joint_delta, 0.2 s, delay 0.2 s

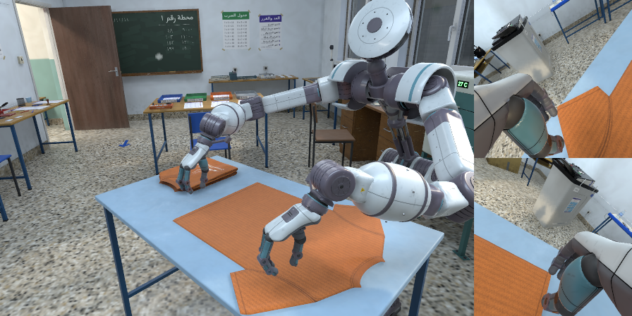R joints 103 37 -74 83 55 -63 36, 919 -157 131, -1 0 -100, 98 19 -1, 39, tips 21 28 154, 30 88 155, 6 88 154. L joints 79 43 -32 80 53 -72 4, 893 391 126, -2 0 -100, -98 21 1, 39, tips 21 -29 153, 30 -88 155, 6 -88 154. Torso joints 403. Base. Camera 1302 953 666, -43 -84 -34, -88 47 -4

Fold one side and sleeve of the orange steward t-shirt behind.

R488461487407514560437501t500500500i500500500m500500500 L523443478405488549441501t500500500i500500500m500500500 B500500500
